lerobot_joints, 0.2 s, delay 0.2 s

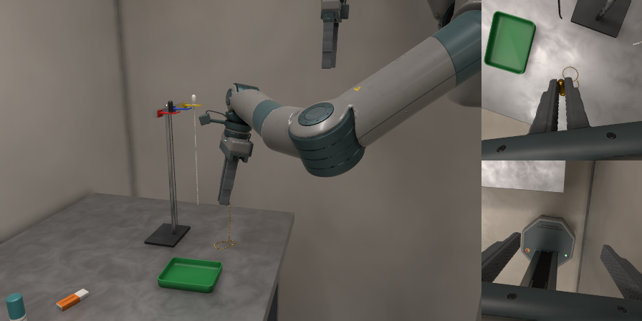R joints 154 9 -142 125 -33 44 -122, 435 -79 480, 0 0 -100, 0 -100 0, 128. L joints 52 33 -61 96 -133 96 -97, 651 225 147, 18 10 -98, 53 -85 1, 11. Torso joints 925. Camera 324 1029 491, 32 -91 -27, -94 -33 0
{"right_j1.pos": 154.2, "right_j2.pos": 8.7, "right_j3.pos": -141.9, "right_j4.pos": 124.6, "right_j5.pos": -32.9, "right_j6.pos": 44.0, "right_j7.pos": -122.1, "right_grip.pos": 100, "left_j1.pos": 51.9, "left_j2.pos": 32.8, "left_j3.pos": -61.0, "left_j4.pos": 96.0, "left_j5.pos": -132.8, "left_j6.pos": 96.4, "left_j7.pos": -96.6, "left_grip.pos": 8, "t1.pos": 924.9}

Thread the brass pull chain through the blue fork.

{"right_j1.pos": 154.2, "right_j2.pos": 8.6, "right_j3.pos": -141.9, "right_j4.pos": 124.6, "right_j5.pos": -32.9, "right_j6.pos": 44.0, "right_j7.pos": -122.1, "right_grip.pos": 100, "left_j1.pos": 55.1, "left_j2.pos": 39.0, "left_j3.pos": -65.7, "left_j4.pos": 109.3, "left_j5.pos": -138.6, "left_j6.pos": 89.3, "left_j7.pos": -111.4, "left_grip.pos": 6, "t1.pos": 924.8}
